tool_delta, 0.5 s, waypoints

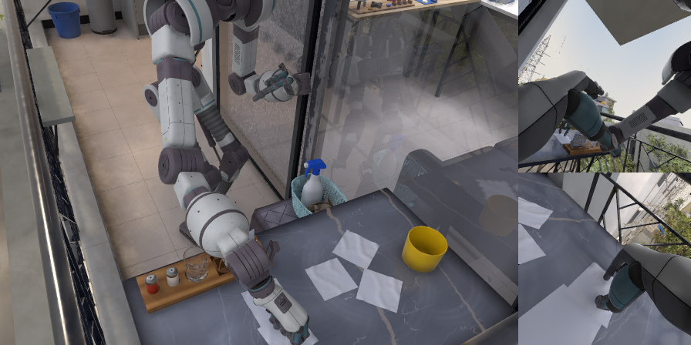R 123 1021 559, 4 100 4, 75 0 -66, 25, tips 21 26 153, 22 89 155, 9 54 92. L 52 765 1334, -80 16 -57, -28 75 60, 119, tips 21 14 152, 30 -130 154, 6 -130 154. Base. Camera 1767, 3 65 76, 100 -5 0

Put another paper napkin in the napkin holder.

R500500507500500500488t500507500i502489500m500500500 L500500500t500500500i500500500m500500500 B500500500
